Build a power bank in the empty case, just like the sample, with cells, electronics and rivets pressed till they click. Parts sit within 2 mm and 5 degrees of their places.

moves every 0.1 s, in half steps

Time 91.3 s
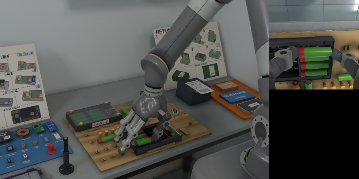C528 R521663473495600497411494454061t500458675i530603673m500543679r470595676e572513446

R502498499t500496500m500502500
R500490500t500496500m500502500
R500482500i500502499r500503498
R500482500t500497500i500511492m500501499r500516491
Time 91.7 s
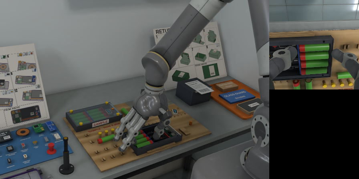C528 R521661473495600496411494454067t500455675i530604673m500545679r470596676e573512445

R500490500i500514490r500522487
Ri500510493r500519488
Ri500515488r500513490
Ri500510492
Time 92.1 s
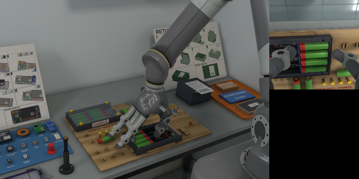C528 R521660473495600496411494454069t500453675i530615665m500545678r470617663e574511444

Ri500506495
Rt500504500i500503497m500496500r500507494
Rt500512500i500502498m500488500
R500498500502498499500
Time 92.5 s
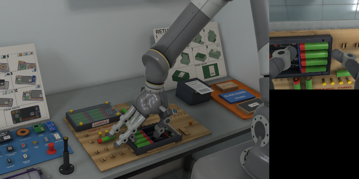C528 R521660473495600496411494454066t500454675i530623659m500544678r470620662e574511444

Rt500512500m500488500
R497500499503498496500t500511500m500488500r500502498
R496502497503496496500t500511500m500488500
R496504497503496496500t500511500m500488500
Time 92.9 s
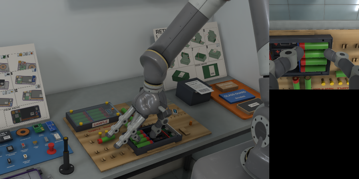C528 R520660473497600498412496452034t500470676i530622660m500527678r470623659e572511443

R499504498503496494500t500511500m500490500
R496504497503494494500t500509498i500501499m500486496r500501499
R496504497503496496500t500502500i500503497m500498500r500502498
R498504497503498496500t500506498i500502498m500490497r500502498
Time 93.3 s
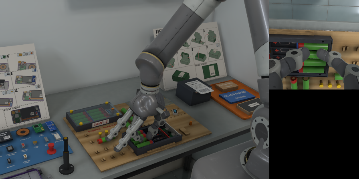C528 R520661473500600500414500449011t500480675i530621660m500514676r470622660e569512443

R499504498t500519492i500499500m500473487r500499501
R497504499502498499500t500502500i500503497m500497499r500503497
R500504500t500512496i500502499m500486493r500500499
R502504499t500495503i500509492m500512505r500504496
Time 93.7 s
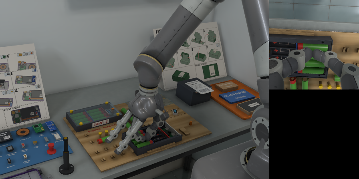C528 R520662472502600501415502448000t500485673i530619662m500506673r470621661e567512443

R500506500i500505496
R500510500i500503497r500505496
R500512500r500505496
R500514500i500501499m500503501r500505496
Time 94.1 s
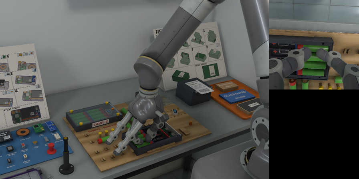C528 R520663473502600501415502448008t500483675i530623659m500514677r470621660e567513444

R500518500t500498501i500504496
R502518499t500498501m500504502
R502512499t500497501m500505502
Rt500496502m500505502
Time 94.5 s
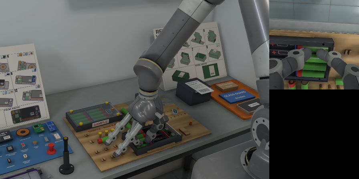C528 R520665473502600502415502448008t500483675i530622659m500514677r470625657e566513445

Rm500506502
hold
R502508499t500494503m500508503
R502494499t500493503m500509503
R500480500t500492503m500510503
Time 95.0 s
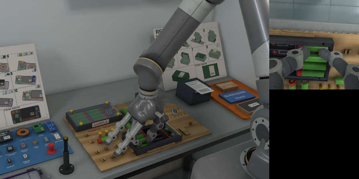C528 R520664473502600501415502448019t500478677i530622659m500521679r470625657e566513444

R493478513t500497500m500504501
R484486525t500501499m500498499
R486500524m500496499
R492510514t500502499m500496499
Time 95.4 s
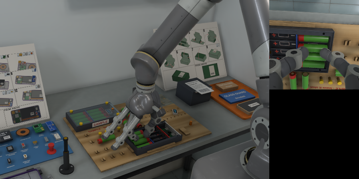C528 R517662477502600501415502448020t500478677i530622659m500521679r470625657e567513445

R497518506
R498522501
R500522500e495512516
R500520500t500501500m500499500
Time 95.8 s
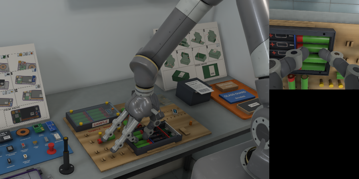C528 R517665477502600501415502448017t500478676i530622659m500519678r470625657e566515448

Rt500502500
Ri500503497m500498500
R500498500t500507498i500500499m500490497r500496503
R499482503t500512496i500497503m500483494r500493506
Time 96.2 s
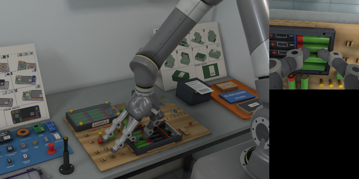C528 R517664477502600501415502448010t500481675i530620661m500514676r470623659e566515448

R492476514t500499500i500505496m500502501r500501499
R486484524t500496501i500505496
R486500524i500505495
R492512514i500502498
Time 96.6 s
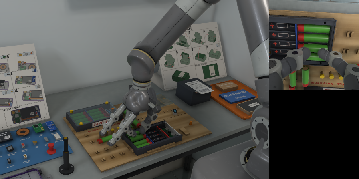C528 R514662482502600501415502448014t500480675i530622659m500518678r470624657e567516448

R497518506i500502498
R500522500i500505496
R501520502
R501518502i500502498
